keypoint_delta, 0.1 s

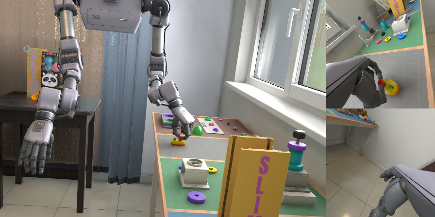R -355 442 972, 0 100 0, 5 0 -100, 96, tips 15 -12 123, 26 105 124, 5 106 125, -16 106 122, -40 102 103. L 118 420 1292, 0 100 0, -75 0 66, 4, tips 15 -32 108, 22 -59 109, 5 -43 69, -11 -40 61, -27 -38 55. Base. Camera 450, 2 22 97, 100 -10 0

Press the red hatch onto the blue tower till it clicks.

R500500500 L500497500503500497497500503t501494498i500506497m500500497r500500498l500499498 B500500500
